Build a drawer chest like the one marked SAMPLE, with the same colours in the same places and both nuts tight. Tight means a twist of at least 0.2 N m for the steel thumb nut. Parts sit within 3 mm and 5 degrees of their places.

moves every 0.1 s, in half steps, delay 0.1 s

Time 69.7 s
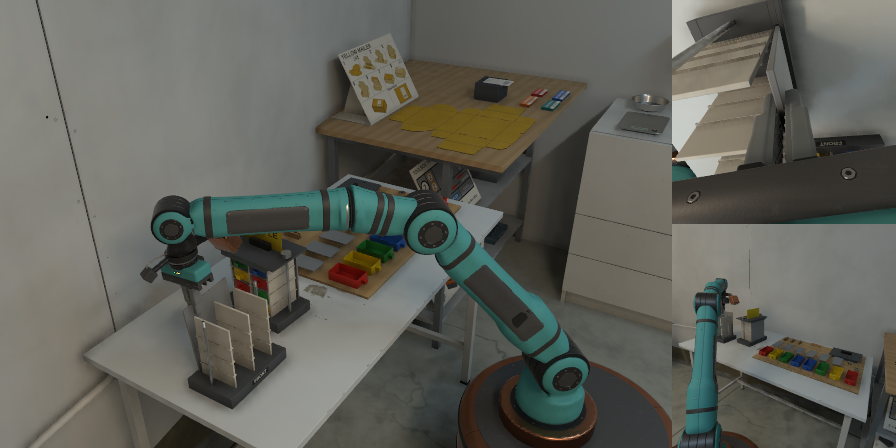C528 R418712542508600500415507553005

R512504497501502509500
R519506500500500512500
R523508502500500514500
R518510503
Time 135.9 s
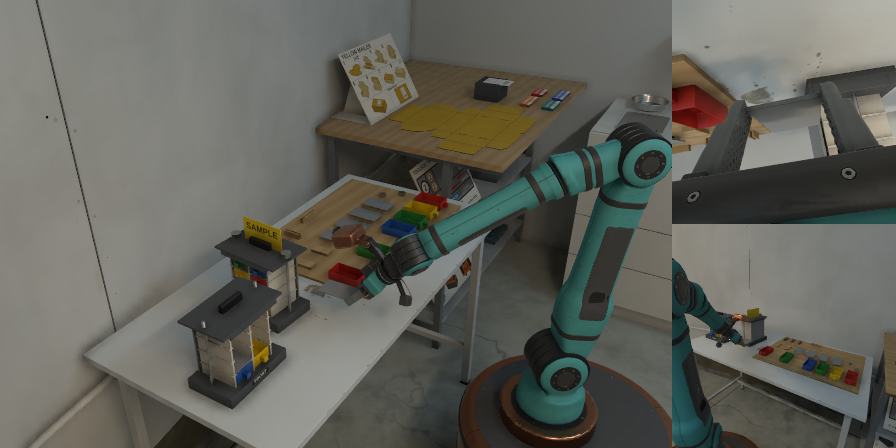C528 R508739588442574534450500413058

R470498367497496499500
R457498370
R451494371
R447496374500496500500
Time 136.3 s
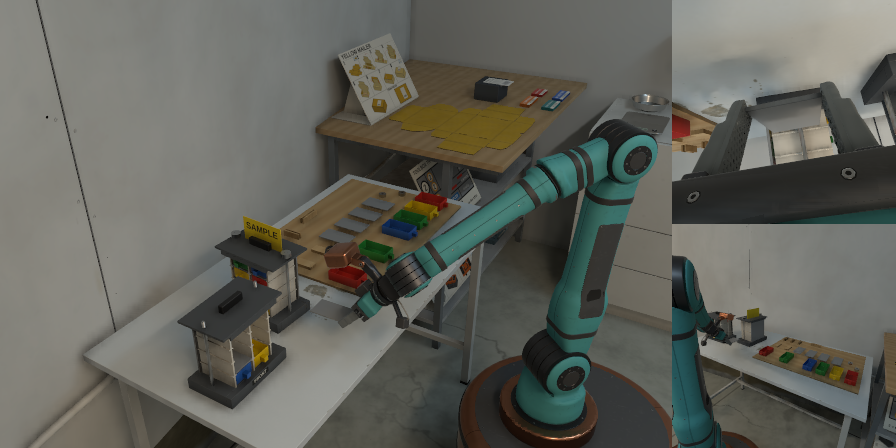C528 R501739566441574533451500413058

R443494374
R440492376
R438492379
R437492384498498501500
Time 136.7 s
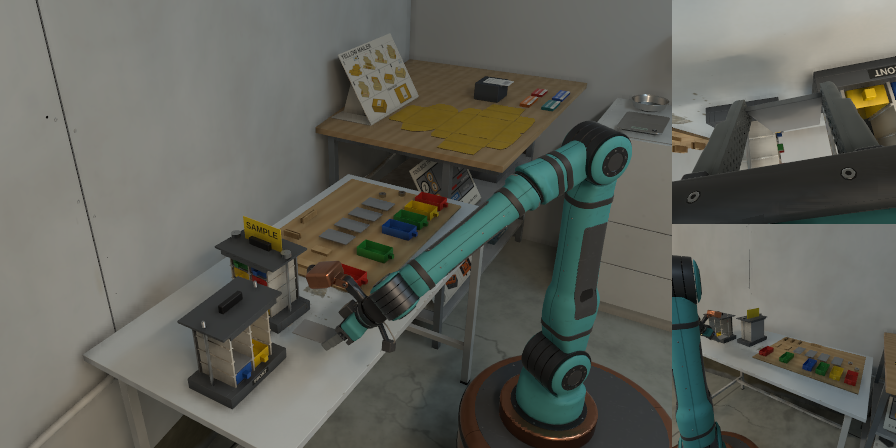C528 R491738545441574533452501412058

R435492394498496501500
R441494421
R448494450
R458496484
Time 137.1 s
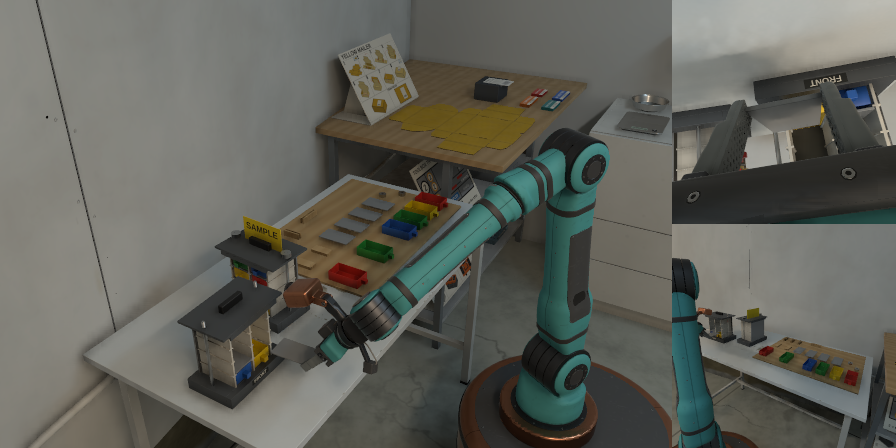C528 R481738529441574531454500411058

R464496505
R477496512
R489496510500500500500
hold
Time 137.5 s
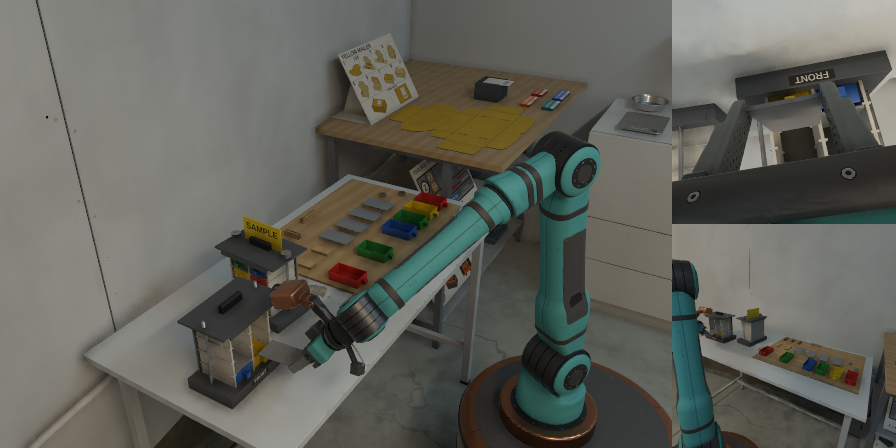C528 R476737530440574531454500411058

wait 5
R504496503
hold
hold
hold
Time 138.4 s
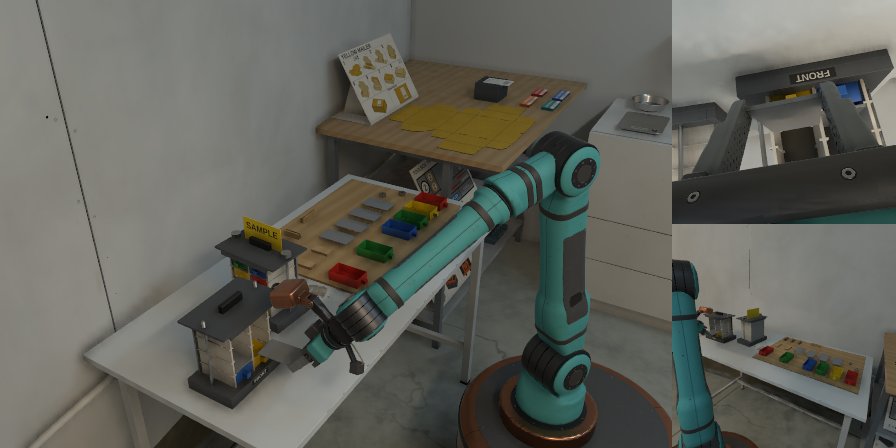C528 R476737530441574531454500411058

R494498505
R487498509
R488498511
R494496510
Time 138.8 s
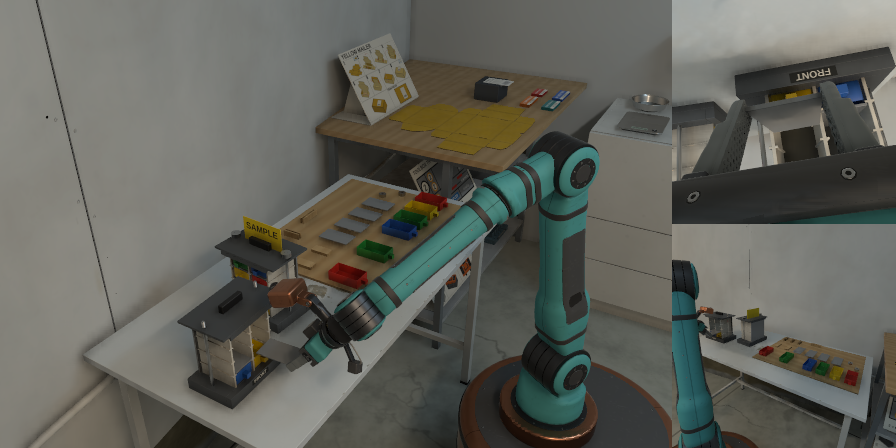C528 R474737531441574531454500411058

R496496509
R492496511
hold
hold
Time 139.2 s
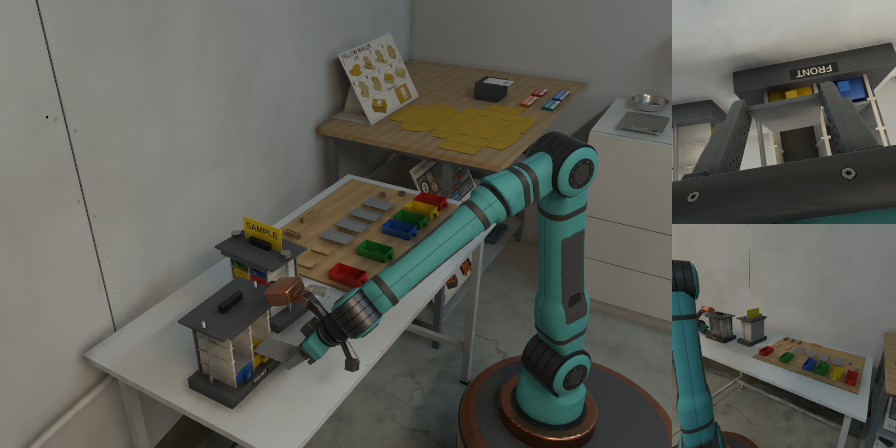C528 R472737533440574531454500411058

hold
hold
R490498503500506500500
R479498507502512499500
R462502513502514499500
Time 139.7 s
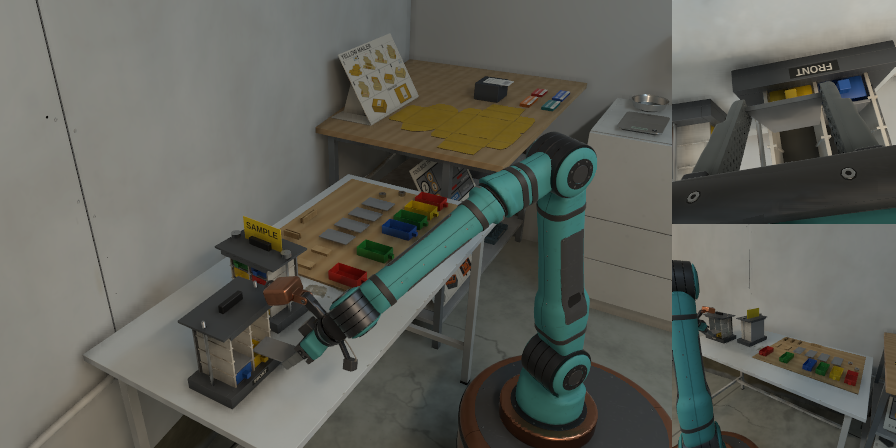C528 R471737533441574532452500412058

R452504521
R441506534501506502500
R438508540
R445510536
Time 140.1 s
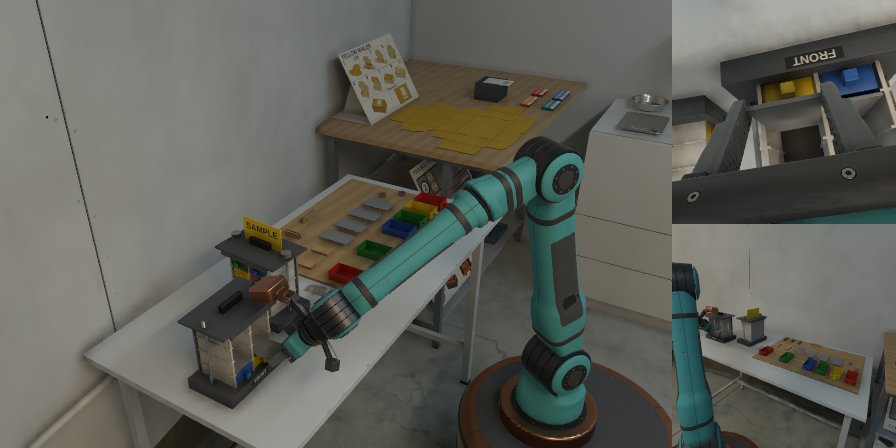C528 R461739538443574536448501415058

R458512528
R477506516
R491502508500500500510
R499498503500500500508
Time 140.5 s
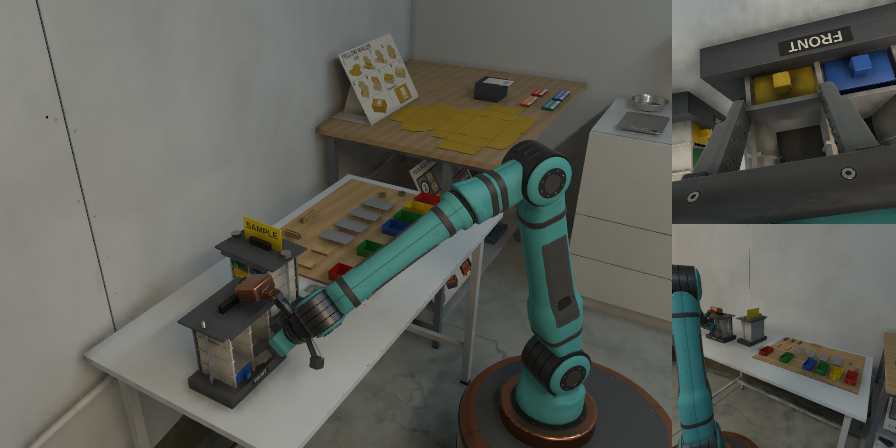C528 R455741541443574536448501415064

hold
hold
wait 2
R513500494500500504500
R523504488504500510500
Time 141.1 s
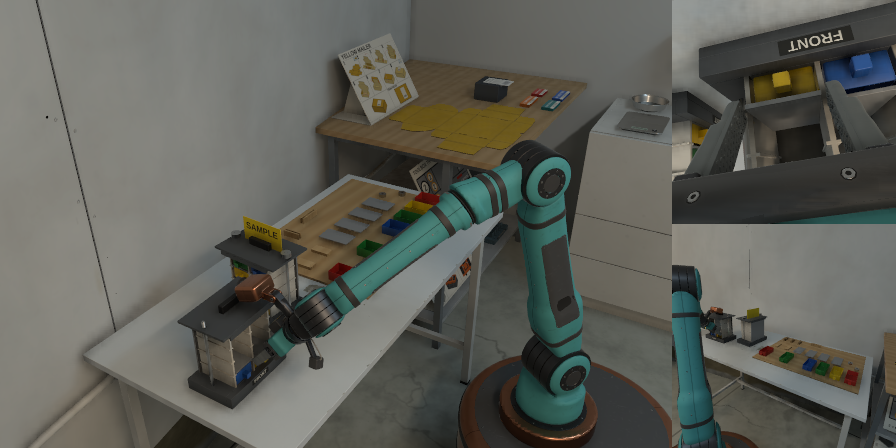C528 R456741541443574536448501415066

R530506484506500513500
R530506484507502512500
R521504489
hold
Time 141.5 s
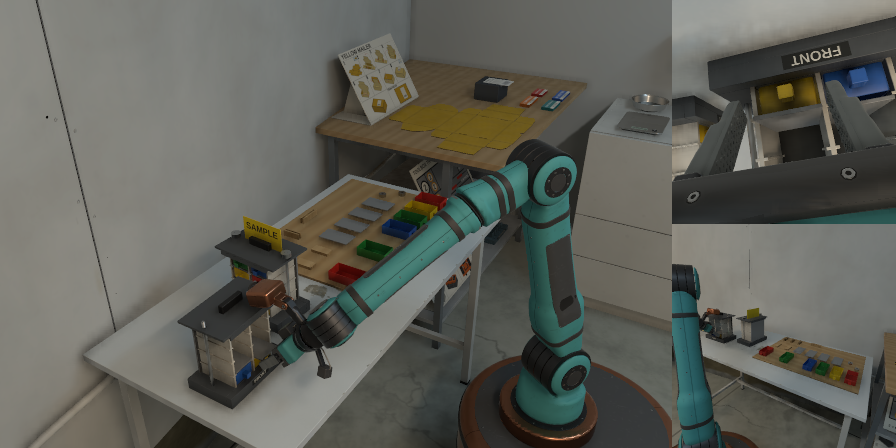C528 R460742538438569539447500415066

hold
hold
R503496501498500501462
hold
hold
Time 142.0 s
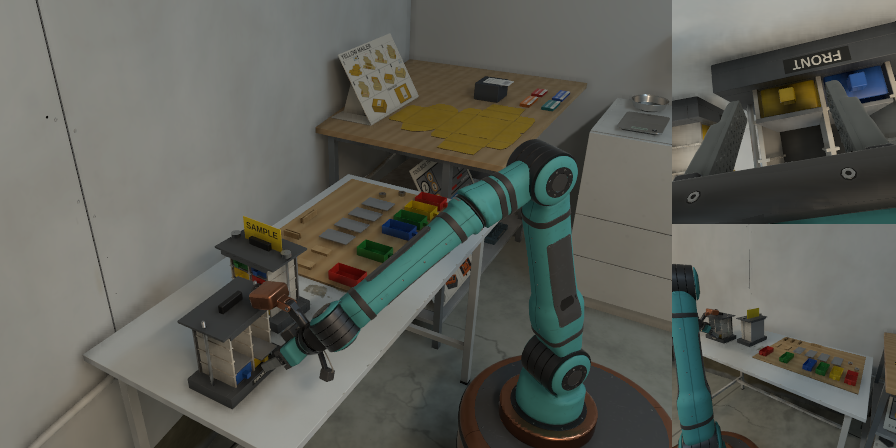C528 R461743538438568539447500415051

hold
R499498503
R489498509
R477498517
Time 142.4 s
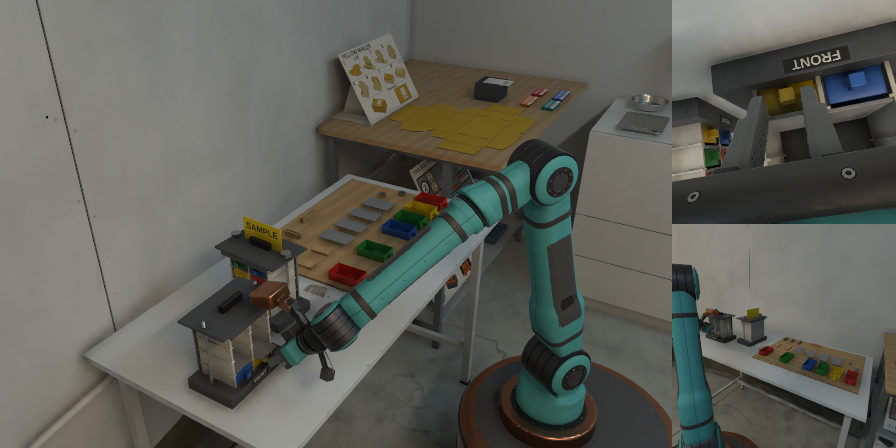C528 R461743538438568539447500415028

R469496522
R469496522
R479496516
hold
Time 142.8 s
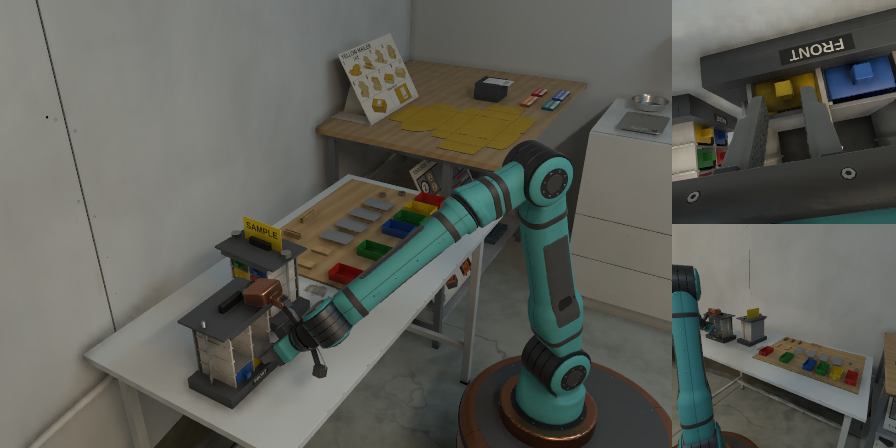C528 R455743541438568539447500415028

R498496504501500502500
hold
hold
hold
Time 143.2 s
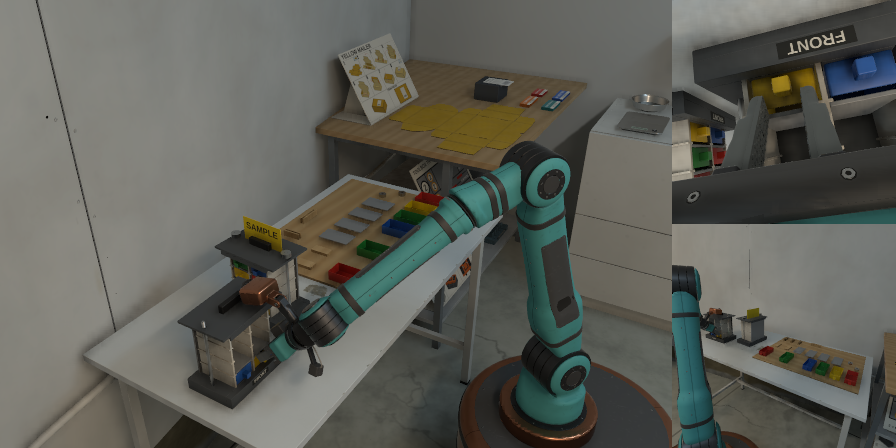C528 R454742542438568539447500415028

R516498495
R530496491
R549494502499500498500
R562492523
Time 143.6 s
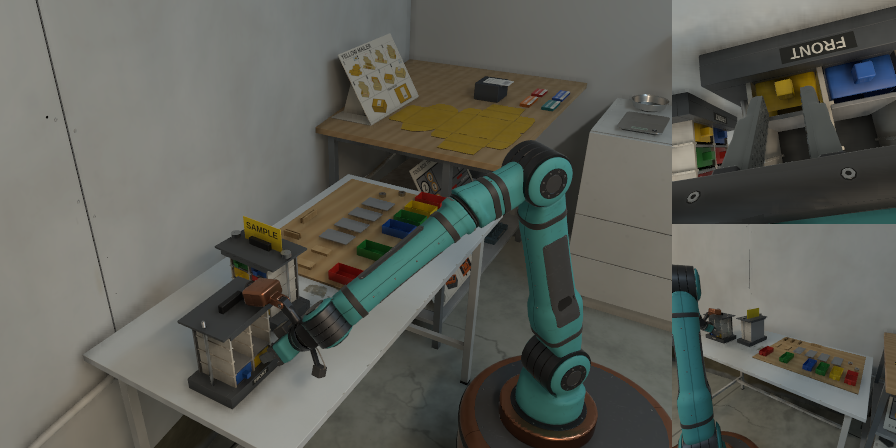C528 R458742541438568539447500415028

R571492560498500497500
R572488592498500497540
R568488616497500495500
R564488625497500495500
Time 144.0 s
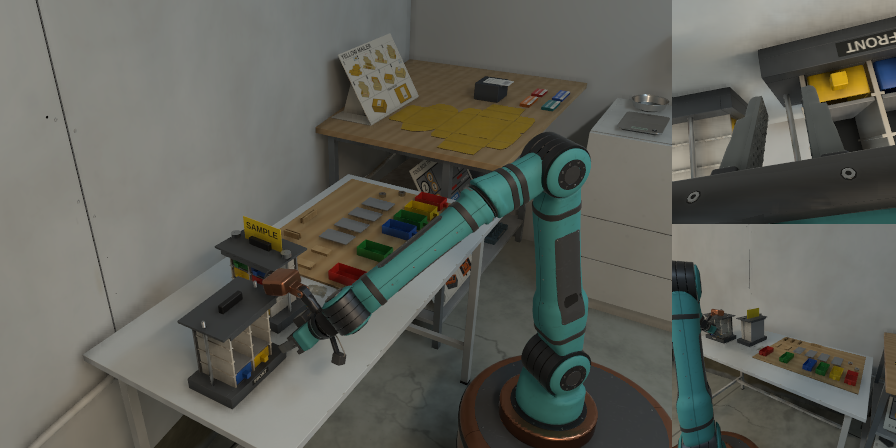C528 R470741554439570538447500415051

R558488627497500495500
R554488629497500495500
R552488630
R551486631498502497500
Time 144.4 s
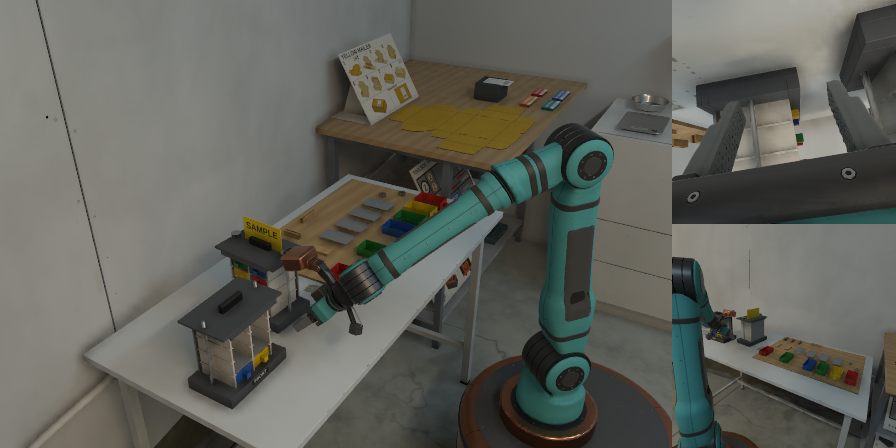C528 R479739576441572536447500415068

R549486632500502496500
R547486633499502494500
R548488633
R545488632498500497500
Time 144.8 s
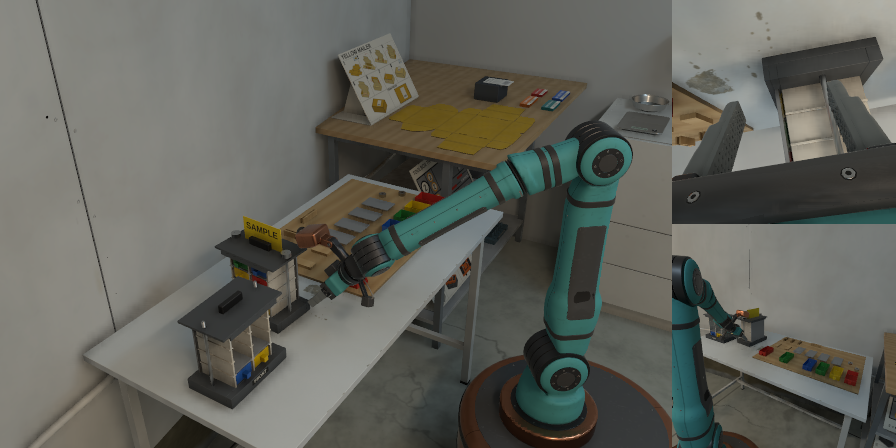C528 R487738598444575535447500415068

R543486633498500497500
R542488634497502495500
R537492635
R533498635500502496500
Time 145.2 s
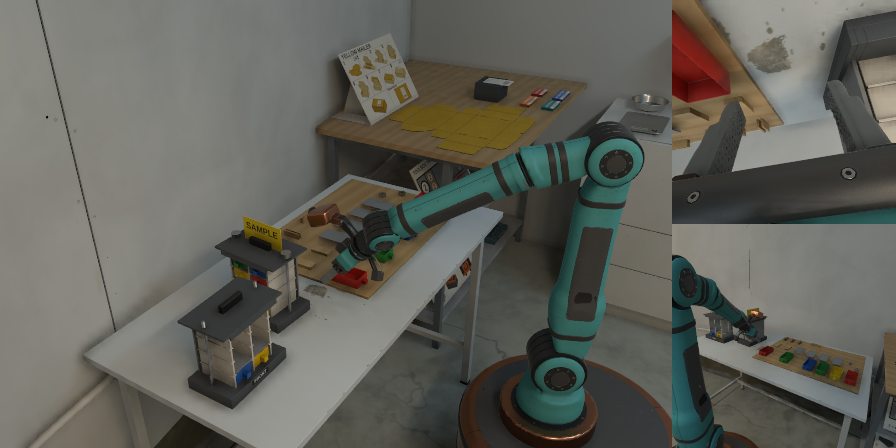C528 R494736621445577534447499415068

R531504636500502496500
R530504637498500494500
R530504637
R530502637498500497500
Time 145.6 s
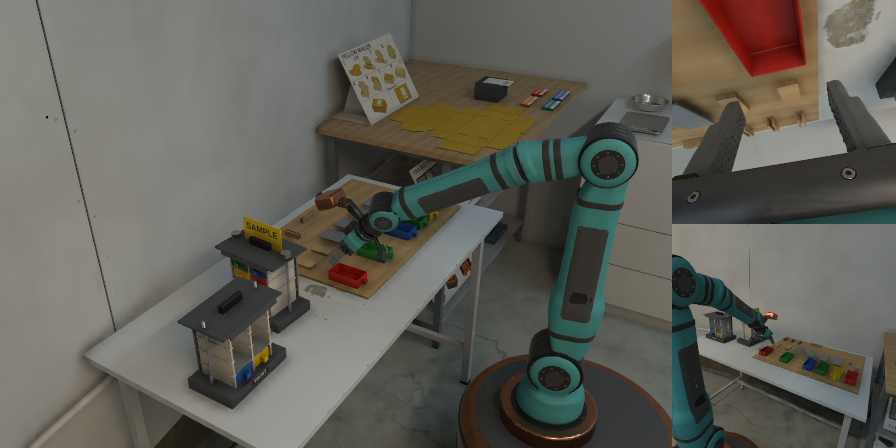C528 R499737645447579532447500415068

R531504636498502497500
R531506636499502494500
R530508635
R528510631500502496500
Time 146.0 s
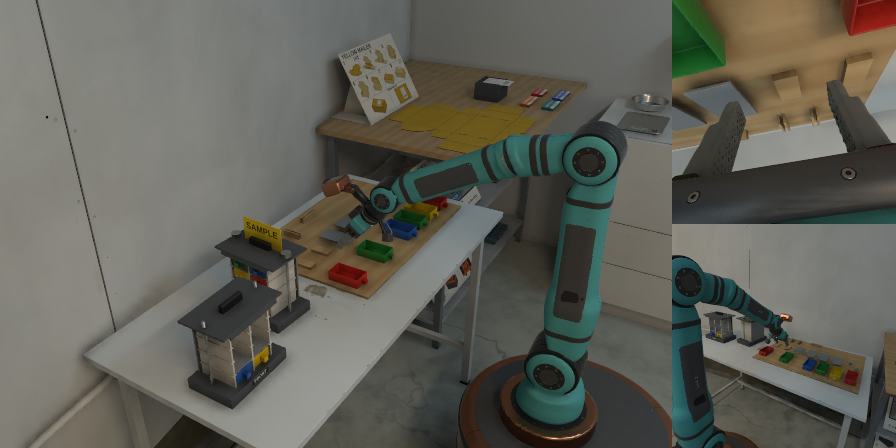C528 R504738668450580531447500415068

R525514614498502497500
R517518591498500497500
R508526557
R498530530
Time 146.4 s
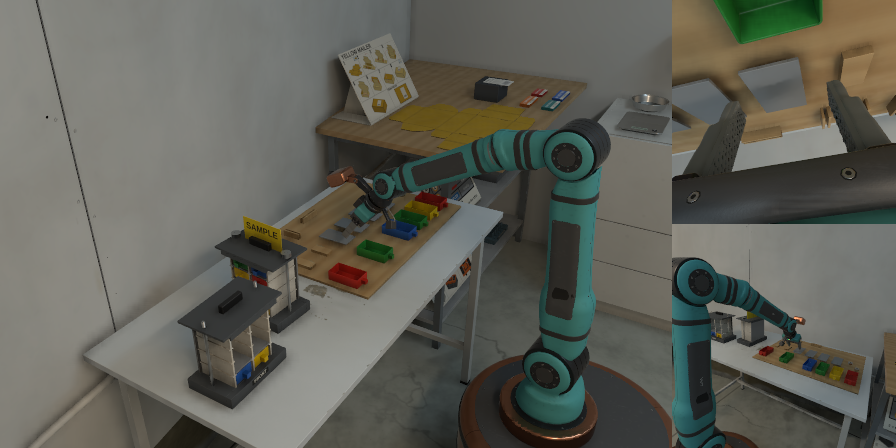C528 R507742685451582530447499415068

R496522509
R498510501
hold
hold
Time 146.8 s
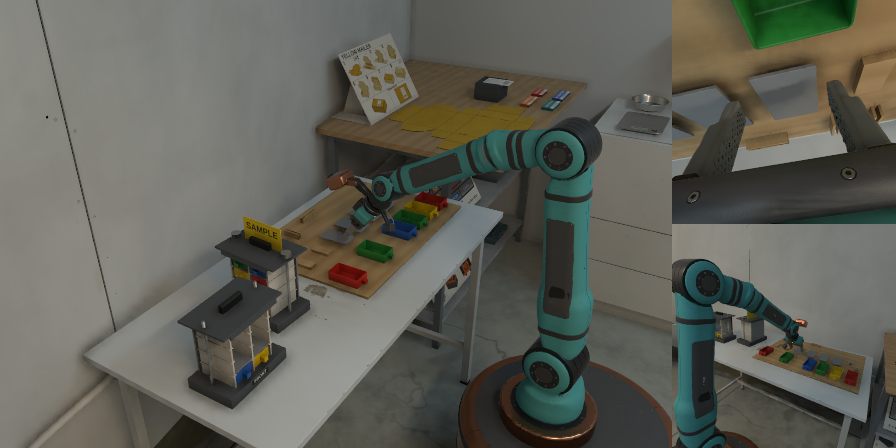C528 R507745687451582531446500416068

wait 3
R500498496
hold
R500498496
hold
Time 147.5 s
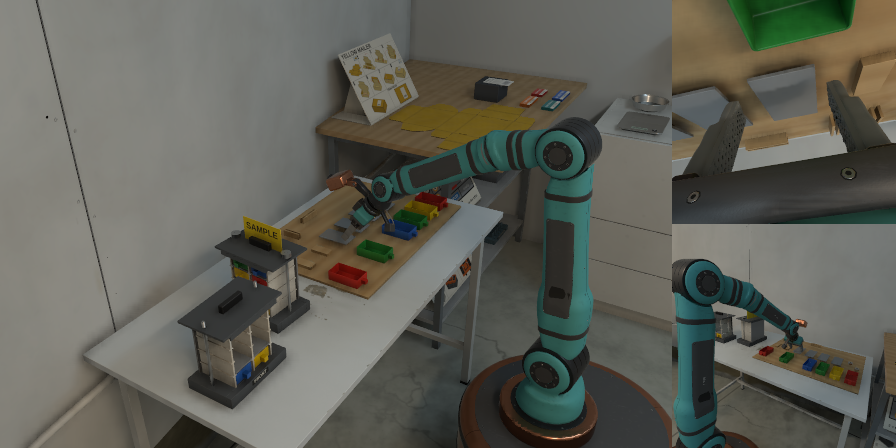C528 R506745686451582531446500416068

hold
R497512499
R494526502502502499500
R490538504
R492538505
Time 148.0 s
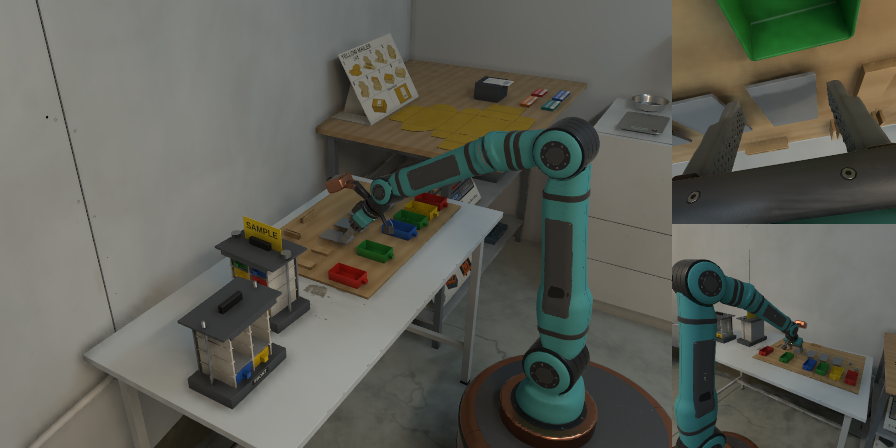C528 R505749687452582531446500416068

R495526503
hold
hold
hold
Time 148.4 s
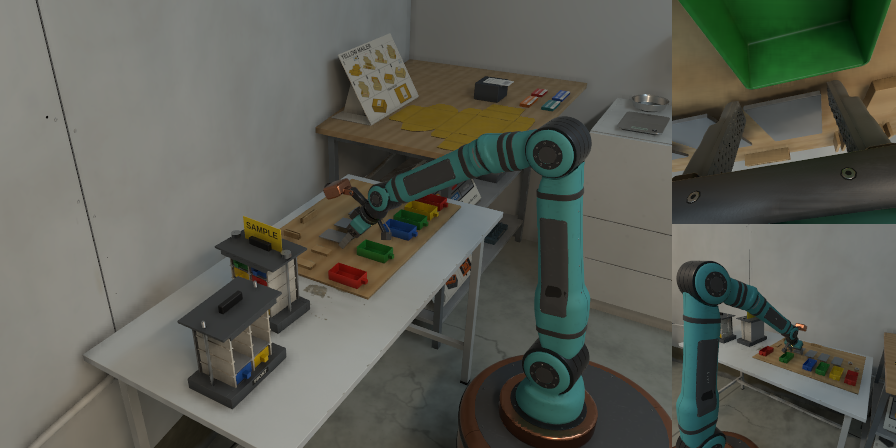C528 R505753687452582531446500416068

R502498499500500500481
hold
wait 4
R501482494
R501468487
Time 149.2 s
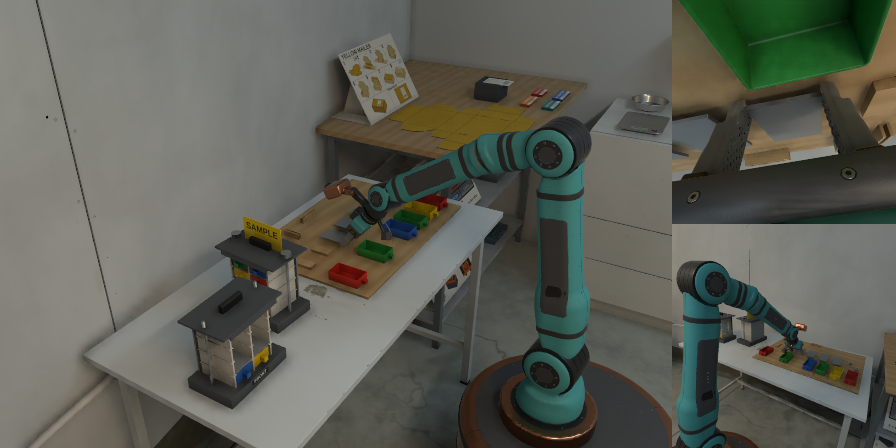C528 R505753687452582531446500416058

R506450461
R508444431
R510446398
R512454375500502500500
